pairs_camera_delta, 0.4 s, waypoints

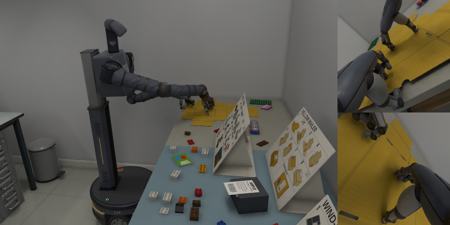R 284 -11 1994, 28 91 31, 24 -38 89, 94, tips 8 -9 123, 19 103 125, 3 96 125, -12 99 122, -28 99 105. L 152 -33 2084, 39 88 26, -90 30 33, 31, tips 16 -15 107, 16 -78 108, 6 -43 74, -10 -40 66, -22 -39 60. Base. Camera 726, -5 -93 -36

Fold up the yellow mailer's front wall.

R: position x=+2 y=+29 z=+6 rotation rx=-0.8 ry=-0.8 rz=+1.4 grip=-15 thumb thumb_x=+6 thumb_y=+16 thumb_z=+4 index index_x=+2 index_y=-6 index_z=+2 middle middle_x=+1 middle_y=+1 middle_z=+1 ring ring_x=+0 ring_y=+0 ring_z=+0 little little_x=+0 little_y=+0 little_z=+0 | L: position x=-1 y=-10 z=-4 rotation rx=-2.7 ry=+4.2 rz=-10.6 grip=-1 thumb thumb_x=+0 thumb_y=-2 thumb_z=-1 index index_x=+0 index_y=+0 index_z=+0 middle middle_x=+0 middle_y=+0 middle_z=+1 ring ring_x=+0 ring_y=+1 ring_z=+0 little little_x=+0 little_y=+0 little_z=+0 | base forward=+0 left=+0 turn_left=+0.0
